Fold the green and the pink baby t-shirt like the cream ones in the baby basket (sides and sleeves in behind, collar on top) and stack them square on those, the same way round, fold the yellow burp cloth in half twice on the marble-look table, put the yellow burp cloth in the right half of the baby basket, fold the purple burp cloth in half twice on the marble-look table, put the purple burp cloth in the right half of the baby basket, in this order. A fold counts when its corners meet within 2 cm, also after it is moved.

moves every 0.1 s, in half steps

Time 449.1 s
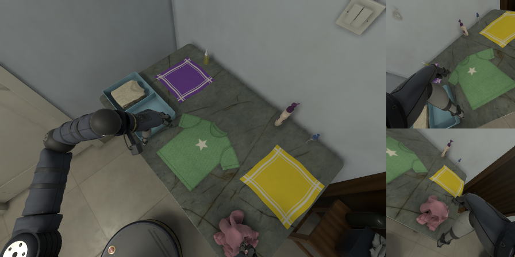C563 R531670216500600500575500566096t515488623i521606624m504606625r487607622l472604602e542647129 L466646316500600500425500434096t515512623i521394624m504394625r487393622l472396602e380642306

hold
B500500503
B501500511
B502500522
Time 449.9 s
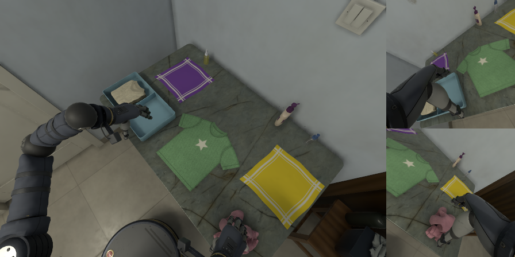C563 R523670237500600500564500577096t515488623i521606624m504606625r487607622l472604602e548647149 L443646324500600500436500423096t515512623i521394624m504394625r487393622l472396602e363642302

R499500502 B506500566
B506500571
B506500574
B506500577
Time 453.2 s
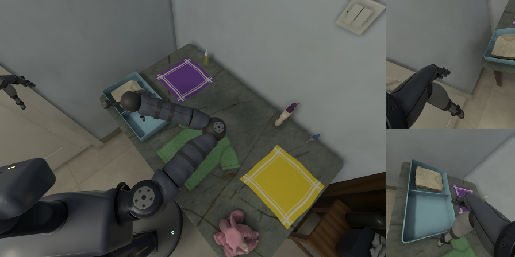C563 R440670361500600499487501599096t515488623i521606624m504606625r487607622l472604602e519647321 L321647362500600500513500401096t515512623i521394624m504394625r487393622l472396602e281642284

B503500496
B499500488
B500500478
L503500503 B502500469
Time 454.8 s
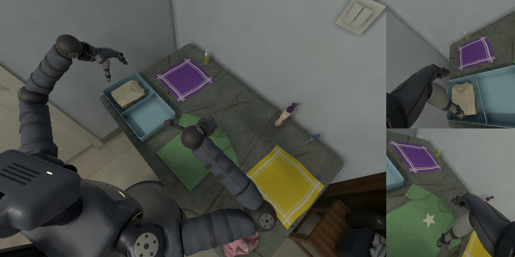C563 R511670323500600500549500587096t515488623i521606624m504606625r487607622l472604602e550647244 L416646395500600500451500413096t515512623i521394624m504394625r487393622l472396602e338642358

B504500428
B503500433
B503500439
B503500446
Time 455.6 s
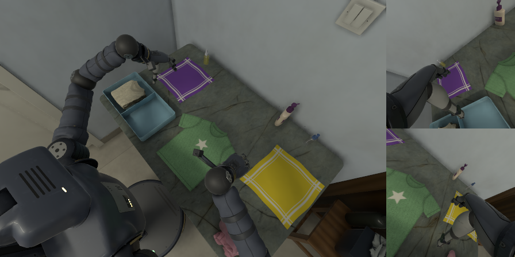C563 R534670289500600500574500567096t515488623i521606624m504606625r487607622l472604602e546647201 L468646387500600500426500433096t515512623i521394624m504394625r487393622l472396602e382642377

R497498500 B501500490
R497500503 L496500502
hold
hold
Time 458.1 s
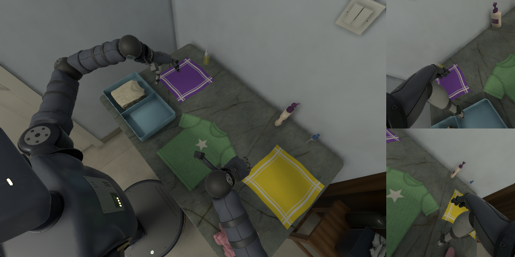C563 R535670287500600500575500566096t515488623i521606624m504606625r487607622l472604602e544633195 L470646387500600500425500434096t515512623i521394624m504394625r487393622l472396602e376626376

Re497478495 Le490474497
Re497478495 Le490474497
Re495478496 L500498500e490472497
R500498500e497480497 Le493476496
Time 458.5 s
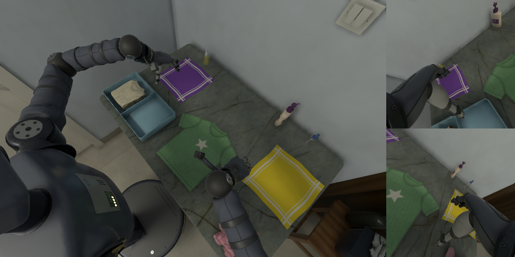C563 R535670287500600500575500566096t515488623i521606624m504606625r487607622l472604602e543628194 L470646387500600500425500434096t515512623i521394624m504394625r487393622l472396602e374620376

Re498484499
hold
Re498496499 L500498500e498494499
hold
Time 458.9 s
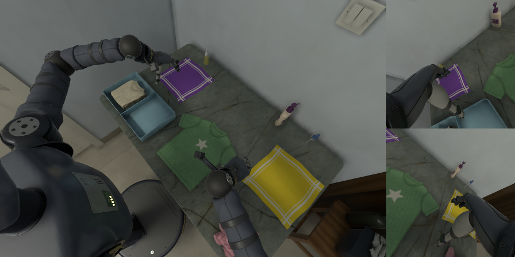C563 R535670287500600500575500566096t515488623i521606624m504606625r487607622l472604602e543626194 L470646387500600500425500434096t515512623i521394624m504394625r487393622l472396602e373618375

hold
hold
hold
R493500499500498500500t500504501i500496501m500496500r500496500l500497502 L499504492500502500500t500496501i500504501m500504500r500504500l500503502
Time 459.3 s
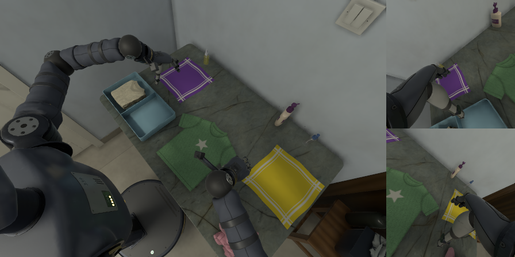C563 R535670287500600500575500566096t515488623i521606624m504606625r487607622l472604602e543626194 L470646386500600500424500434096t515512623i521394624m504394625r487393622l472396602e373618375

R486504498500494500500t500512501i500488501m500488500r500488500l500491505 L498510477500506500500t500489501i500512501m500512500r500512500l500509505
R477508499500490500500t500510501i500487501m500488500r500488500 L497516466500508500500i500513501m500512500r500512500
R472512500500488500500t500513500i500489500m500488500r500488500l501491504 L498522456500510500500t500487500i500511500m500512500r500512500l501509504
R467514501500484500500t500512500i500489500m500488500r500488500l501490503 L497530448500514500500t500488500i500511500m500512500r500512500l501510503
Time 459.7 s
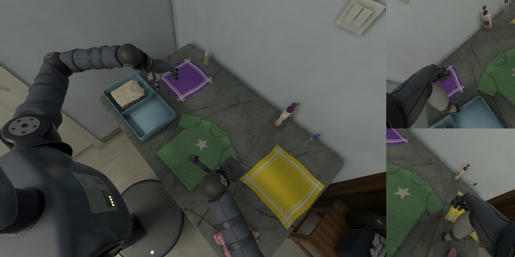C563 R529672287500600500570500572074t515502624i521590626m504592625r488592622l472594608e542627194 L469651378500600500420500440073t515498624i521410626m504408625r488408622l472406608e371619375

R463518500500482500500t500512500i500489500m500488500r500488500l500490502 L496536442500516500500t500487500i500511500m500512500r500512500l500510502
R463520497500482500500t500512500i500489500m500488500r500488500l500488501 L495536441500516500500t500487500i500511500m500512500r500512500l500512501
R463522497500482500500t500503500i500499500m500499500r500495500l500495500 L495538441500516500500t500496500i500501500m500501500r500505500l500505500
R464522499500484500500t501517498i500493499m500496499r500495500l500495500 L495540444500516500500t501483498i500508499m500504499r500505500l500505500
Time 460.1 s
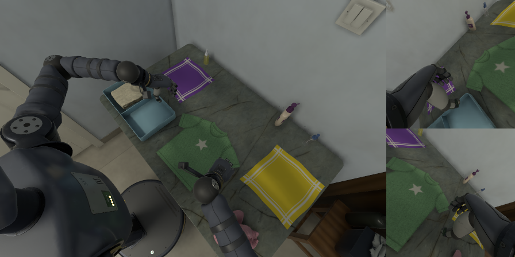C563 R521677287500600500559500581053t515514624i521581626m504581625r488579622l473581609e542629193 L468659365500600501413500450051t515486624i521419626m504419625r488420622l473419609e370622374

R466524500500482500500t500503500i500495500m500495500r500496500l500496500 L495540446500516500500t500497500i500505500m500505500r500504500l500504500
R467524499500482500500t500503500i500495500m500495500 L495540446497516500500t500498500m500505500
R469524497500482500500t500501500i500498500m500499500 L493542447497516500500t500499500i500502500m500501500
R469526497502482501500t501518496i500491498m500497499 L491544448500516500500t500502500i501500500m500501500
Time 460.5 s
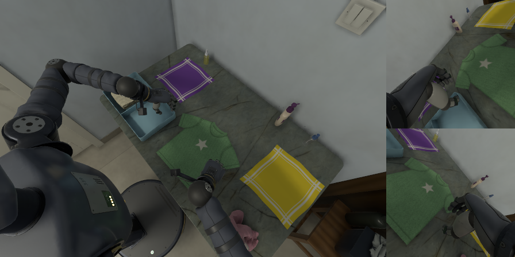C563 R514682287500600500547500588040t515521624i521574625m504577625r488576622l472578609e541632193 L467669353500600500408500461040t516479624i521426625m504423625r488424622l473422609e369626373

R470526498502482501500t500499500i500501500m500499500 L493544450500516500500i500499500
R471528497500484500500i500502501 L493546452500516500500i500499500
R471530497500482500500i500505501 L492546454500516500500e500514497
R473530495500482500500e498506499 L491546455500516500500
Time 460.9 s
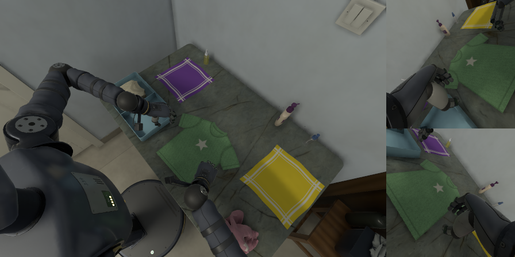C563 R507689286500600500535500594041t515520624i521575626m504576625r488576622l472578609e540635193 L465679343500600500404500473042t515482624i521425625m504424625r488424622l473422609e369630372

R475528495500484500500 L491546455500516500500
R477528496500482500500 L489548457500516500500
R475532495500482500500 L489550460500516500500
R478534495500484500500 L489552460500516500500
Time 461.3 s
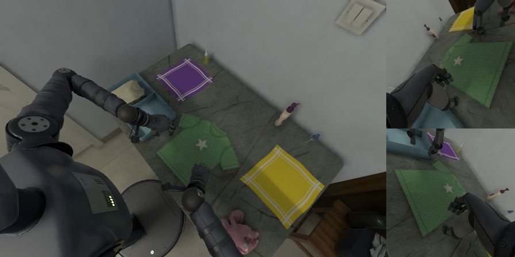C563 R502696285501600500522500598042t515519624i521575625m504576625r488576622l472578609e539637192 L463690333500600500401500485042t515482624i521425625m504424625r488424622l473422609e369635371

R478536495500484500500 L488554461500516500500
R478538495500484500500 L490556463500516500500
R480538496500484500500 L488556464498514499500
R485536496500486500500 L489550470498512499500
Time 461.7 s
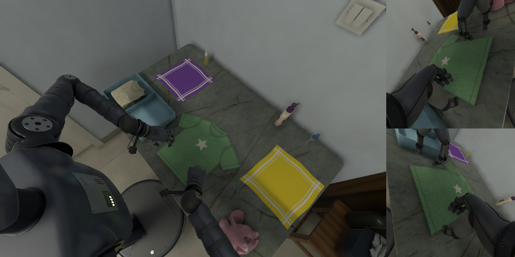C563 R497704284501600500510500599042t515519624i521575625m504576625r488576622l472578609e538641192 L461702325500600500400500497042t515482624i521425625m504424625r488424622l473422609e369641368

R485532496502488501500 L491544474500512500500
R490524497502490501500 L493534481500510500500
R494516498500492500500 L495524488500506500500
L497512495
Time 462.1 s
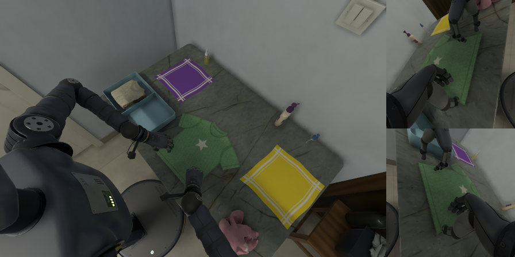C563 R496709283500600500503500600042t515519624i521575625m504576625r488576622l472578609e537642192 L459709321500600500400500503042t515482624i521425625m504424625r488424622l473422609e369645366

R498502499
R500500500
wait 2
R500500500 L500500500
R500506500 L500506500
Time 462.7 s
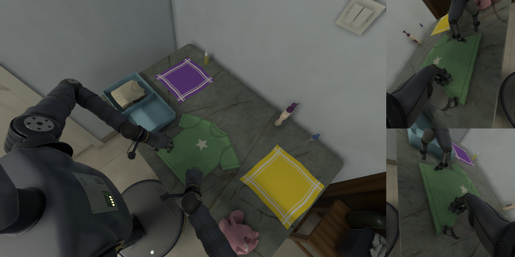C563 R496709283500600500503500600042t515519624i521575625m504576625r488576622l472578609e537642192 L459709321500600500400500503042t515482624i521425625m504424625r488424622l473422609e368645366

R500516500 L500520500
R500522500 L498526499
R500522500 L500526497
L501522498
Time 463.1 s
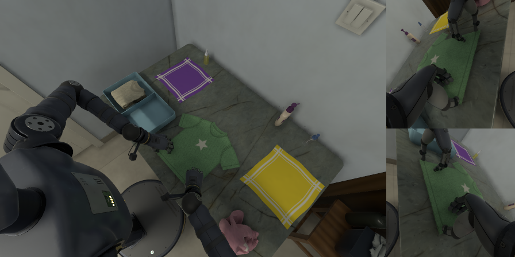C563 R496713283500600500503500600042t515519624i521575625m504576625r488576622l472578609e536644192 L459714321500600500400500503042t515482624i521425625m504424625r488424622l473422609e369647365

L500518500
R498500499 L497516500
R500504500 L497514500
L496510502t500499501
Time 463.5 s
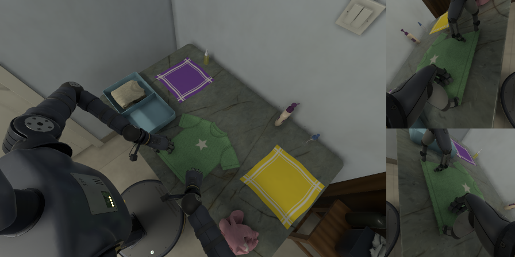C563 R495714283500600500503500600042t515519624i521575625m504576625r488576622l472578609e535645192 L459715321501600500400501503042t515482624i521426625m504425625r488424622l473422609e369648365

R502502501 L497508503m500499501
R500502500 L499506502
R500504500 Li500498501
hold
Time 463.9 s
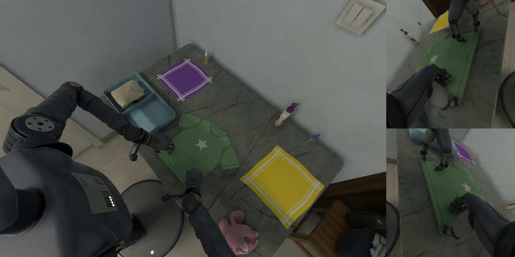C563 R495714283500600500503500600042t515519624i521575625m504576625r488576622l472578609e535645192 L459715321500600500400500503041t515482625i521425625m504425625r488424622l473422609e369648365

Lt500499500
R500502500
hold
Li500498500
hold
Rm500499500
R502502501
R502504501
L499506502t500499499m499498500
hold
R500506500
Rt499499501 L499506502m500499501
hold
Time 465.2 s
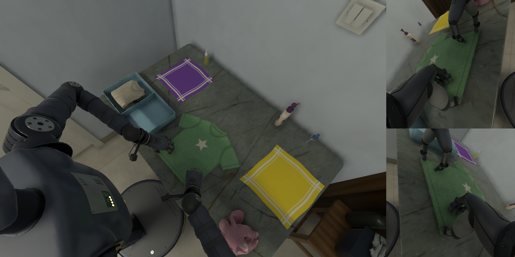C563 R495715283500600500503500600042t515518624i521575625m504575625r488576622l472578609e535645192 L459715321501600500400501503041t515481624i521425625m503424625r488424622l473422609e369648365

Rm500500501 Lt499501500i501499500
L499508502
hold
Rm500501500 Lm501499501
Rt500506500i500495500m500494500r500495500l500495500 Lt500496501i500504500m500505500r500505500l500505500
R503506500 L499506502i500505500
Rt500507500i500495500r500495500l500495500 Lm500505500r500505500l500505500
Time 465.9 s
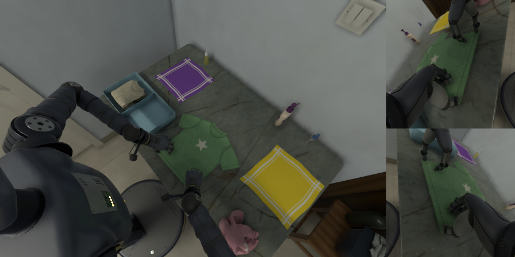C563 R495715283500600500503500600036t515521625i521571625m504571626r488572622l472574609e535645192 L459715321501600500400501503037t515480625i521427625m504428625r488428622l472426609e369648365

R503504500t500507499i500495500m500494499r500495500l500495500 L499508502t500495500i500505500m500505500r500505500l500505500
Rt500507499i500495500m500494499r500495500l500495500 Lt501494500i500505500m500505500r500505500l500505500
Rt500506500i500495500m500494500r500495500l500495500 Li500505500m500505500r500505500l500505500
R500504500t500504500i500494500m500495500r500495500l500495500 Lt501494500i500505500m500505500r500505500l500505500
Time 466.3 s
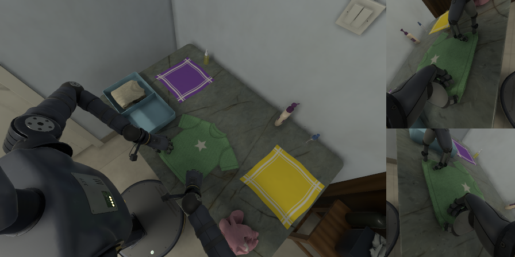C563 R495715283500600500503500600023t515528624i521567626m504564625r488566622l472568609e535645192 L459715321500600500400500503028t515476625i521432625m504433625r488434622l472432609e369648365

R500506500t500504500i500494500m500495500r500495500l500495500 L497506503t500494500i500505500m500505500r500505500l500505500
Rt501505500i500494500m500495500r500495500l500495500 Lt500493500i500506500m500505500r500505500l500505500
Rt501505500i500493500m500495500r500494500l500495500 L499508502t500494500i500506500m500505500r500505500l500505500
Rt501505500i500492499m500495500r500494500l500494500 Lt500493500i499507500m500506500r500505500l500505500
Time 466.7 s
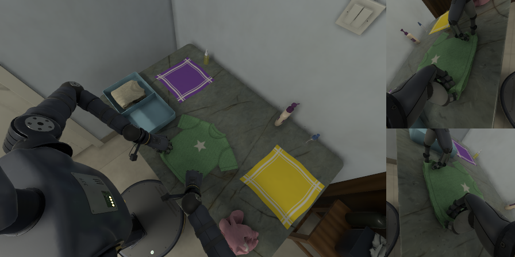C563 R495715283500600501503499600013t515533625i521561626m504559625r488560622l472562609e535645192 L460715321501600500400501503016t515469625i522437626m504438626r488440622l472438609e369648365

Rt500505500i500492499m500495500r500494500l500494500 Lt500493499i499507499m500506499r500505500l500505500
R503506497t500505500i500491499m500495500r500494500l500494500 Lt500493499i500508499m500506499r500505500l500506500
Rt500505500m500495500r500494500l500494500 Lt500494500i500508499m500506500r500505500l500506500
Rt500506500i499495499m500494500r500494500l501494500 Li500502499r500506500l500506500
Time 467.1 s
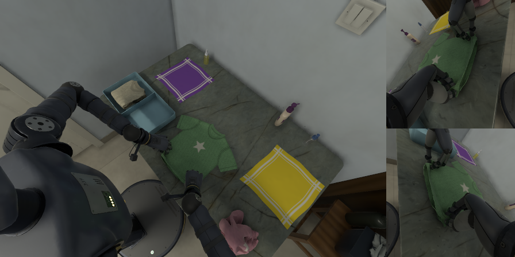C563 R495714283500600501503499600003t515537625i522556627m504553626r488552622l472554609e535645192 L460715321501600500400501503003t515462624i522443626m504445625r488446622l472445609e369648365

Rt500507499i499498498m500494499r500495499l501495500 L495510503t500495500m500505500r500506500l501506500
Rt500507499i499495499m500498499 Lt500493499m500506499r500505500
Rt502520492i499486495m501494496 Lm500504500
Rt504535483i498477491m501489494r500499500 Lm500501499r500500499l500500499
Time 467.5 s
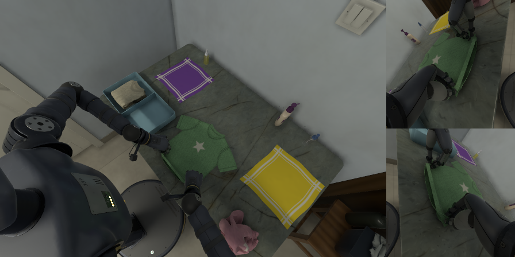C563 R495714283500600501503499600000t515538626i521555627m504553626r487547621l473549609e535645192 L460715321501600500400501503000t515459625i521443625m504448626r488452622l473451609e369648365

Rt506545473i497472486m501485492 L497508503t502483493i499508497m501505497l500499500
Lt504468483i499517493m501510495
R503508500 Lt506459474i498523489m501514493
hold
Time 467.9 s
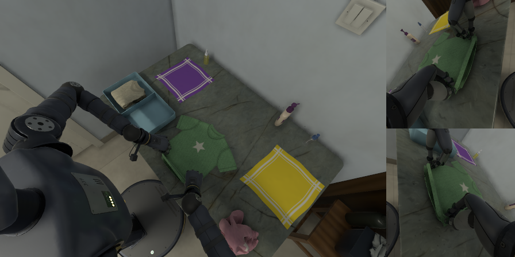C563 R495714283500600501503499600000t516539625i522553626m506554627r487547622l473549609e535645192 L460715321501600500400501503000t516454623i523443625m503449625r488451621l473450609e369648365

R501506498 Li497522490
L496506502t505463477
L496508502
hold
Lt506464476i498523489
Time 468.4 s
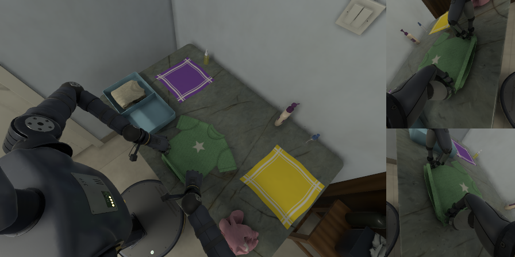C563 R495714283501600501503499600000t516539625i522553626m506554627r487547622l473549609e535645192 L459715321501600500400501503000t515453623i521443625m502449625r488451621l473450609e369648365

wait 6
R501508498
hold
R501506498 L498506506
hold
L497508503
hold
hold
hold
R501502498 L499502504
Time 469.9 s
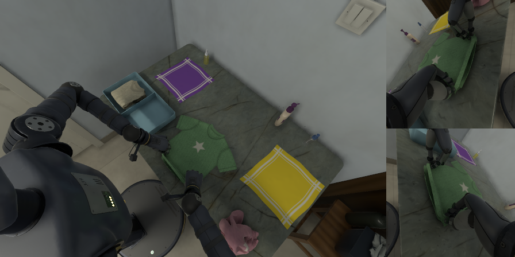C563 R495714283500600501503499600000t516539625i522553626m506554627r487547622l473549609e535645192 L459715321501600500400501503000t515453623i521442625m502449625r488451621l473450609e369648365

R504494498 L499494504
R505484497499502502500 L503484503502502501500
R505476497 L506474502
R505470497497502500500 L507468501500502503500
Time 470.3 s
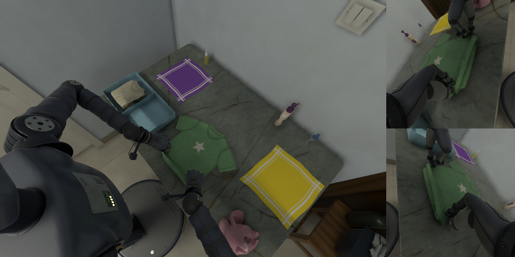C563 R496711283500600500504500600000t516539625i522553626m506554627r487547621l473549609e536644191 L460711321500600500400500504000t515452623i521442625m502449625r488451621l473450609e369647365

R508464496 L508464499
R508462496500502500500 L510462501
R508464496 L510462501
R508464496 L508462499500502500500
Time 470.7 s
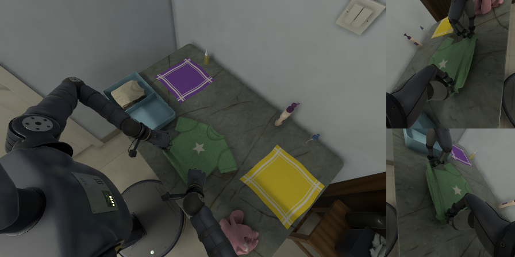C563 R498702282500600500505500600000t516539625i522553626m506554627r487547621l473549609e537639189 L462702321499600500400499505000t515452623i521442625m502449625r488451621l473450609e372644367

R508462496 L508462499
R508464496 L510462501
R508464496 L510464501
R510464498499502502500 L508464499
